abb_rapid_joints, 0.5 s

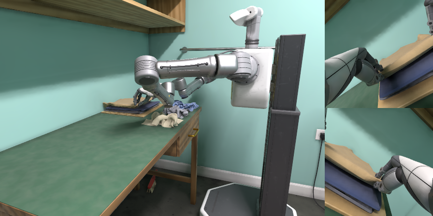R joints 56 54 -78 116 -11 -69 98, 699 -141 873, 60 4 -80, 80 6 60, 3, tips 16 37 134, 26 56 136, 2 57 136, -12 53 132. L joints 81 46 -107 118 -3 -83 121, 684 76 875, 60 0 -80, -80 0 -60, 3, tips 16 -38 134, 26 -57 137, 5 -56 137, -11 -52 132. Torso joints 609. Base. Camera 10 1204 1171, 40 -88 -25, -91 -41 -1
T_ROB_R: MoveAbsJ [56.5,53.9,-78.2,116.4,-11.3,-69.3,98.2], vmax, fine, tool0;
T_ROB_R: g_MoveTo 2.9;
T_ROB_R: Set_thumb [16.4,37.4,134.1];
T_ROB_R: Set_index [26.2,56.2,136.4];
T_ROB_R: Set_middle [2.0,56.8,136.2];
T_ROB_R: Set_ring [-11.7,52.6,131.9];
T_ROB_L: MoveAbsJ [81.3,46.3,-106.6,117.8,-3.1,-83.2,121.1], vmax, fine, tool0;
T_ROB_L: g_MoveTo 2.7;
T_ROB_L: Set_thumb [16.5,-37.7,133.9];
T_ROB_L: Set_index [26.3,-57.1,136.6];
T_ROB_L: Set_middle [4.9,-56.2,137.1];
T_ROB_L: Set_ring [-11.3,-52.3,131.9];
Set_torso [609.2];
Set_base [0.0,0.0,0.0];

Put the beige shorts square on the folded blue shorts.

T_ROB_R: MoveAbsJ [53.5,54.0,-79.5,118.1,-16.4,-70.9,100.2], vmax, fine, tool0;
T_ROB_R: g_MoveTo 0.0;
T_ROB_R: Set_thumb [22.4,81.4,110.2];
T_ROB_R: Set_index [18.2,27.8,121.5];
T_ROB_R: Set_middle [5.7,40.9,127.4];
T_ROB_R: Set_ring [-11.5,51.9,131.3];
T_ROB_L: MoveAbsJ [79.2,45.2,-108.3,119.4,-6.4,-87.0,122.8], vmax, fine, tool0;
T_ROB_L: g_MoveTo 0.0;
T_ROB_L: Set_thumb [22.4,-81.0,110.8];
T_ROB_L: Set_index [17.7,-27.4,121.1];
T_ROB_L: Set_middle [5.5,-39.2,127.6];
T_ROB_L: Set_ring [-11.0,-51.6,131.2];
Set_torso [607.7];
Set_base [0.0,-0.1,0.0];
